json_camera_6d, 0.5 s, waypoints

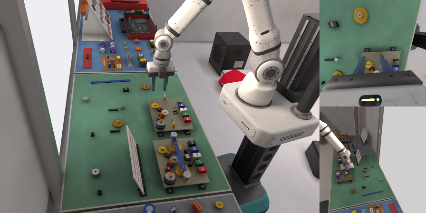R -5 -83 1118, -9 77 63, 97 -8 24, 41. Base. Camera 730, 10 -77 -63
{"arm": {"position": [-0.005, -0.083, 1.118], "rotation": [-0.237, -0.628, 0.741, 0.967, -0.083, 0.239], "gripper": 0.041}, "base": [0.000, 0.000, 0.000]}

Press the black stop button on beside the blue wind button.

{"arm": {"position": [-0.151, -0.115, 1.183], "rotation": [-0.277, -0.627, 0.728, 0.956, -0.106, 0.273], "gripper": 0.041}, "base": [0.000, 0.000, 0.000]}
